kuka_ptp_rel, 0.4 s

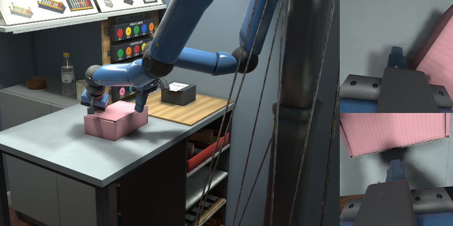R joints -41 6 96 -10 -89 38, 437 44 103, 28 1 -96, 4 -100 0, 0. L joints -10 24 54 19 -53 -68, 643 60 33, 39 -33 -86, -88 -40 -24, 0. Torso joints 839. Base. Camera -482 1263 627, 51 -79 -33, -84 -55 2

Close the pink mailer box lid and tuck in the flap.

R: PTP_REL {A1 -0.14, A2 -0.14, A3 0.29, A4 -0.08, A5 -0.11, A6 0.11}
L: PTP_REL {A1 -0.05, A2 -0.21, A3 0.12, A4 -0.01, A5 0.17, A6 0.01}
